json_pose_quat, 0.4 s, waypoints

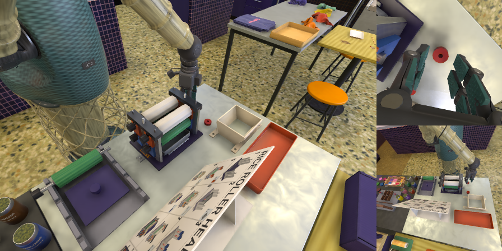R 611 141 914, 3 0 -100, -19 98 0, 44. Base. Camera 914 -418 1432, -32 60 -73, 86 51 5
{"arm": {"position": [0.611, 0.141, 0.914], "rotation": [0.017, -0.093, 0.996, 0.000], "gripper": 0.044}, "base": [0.000, 0.000, 0.000]}

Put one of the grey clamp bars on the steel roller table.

{"arm": {"position": [0.627, 0.109, 1.050], "rotation": [0.101, 0.027, 0.994, -0.004]}}
